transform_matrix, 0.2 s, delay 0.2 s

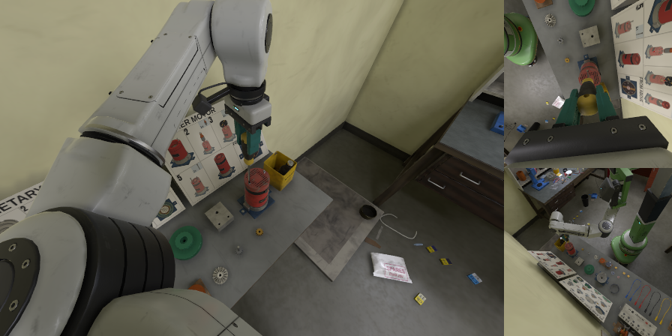R 833 165 341, 0 0 -100, 85 53 0, 31. Base. Head -6 52. Camera 517 187 651, 61 -6 -79, -10 -99 0
matrix: -0.531 0.847 0.002 0.833 0.847 0.531 0.002 0.165 0.001 0.003 -1.000 0.341; gripper: 0.031
base: 0.000 0.000 0.000
head: -0.104 0.908

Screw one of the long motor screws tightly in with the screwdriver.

matrix: 0.381 0.924 -0.005 0.834 0.924 -0.381 0.003 0.164 0.001 -0.006 -1.000 0.339; gripper: 0.021
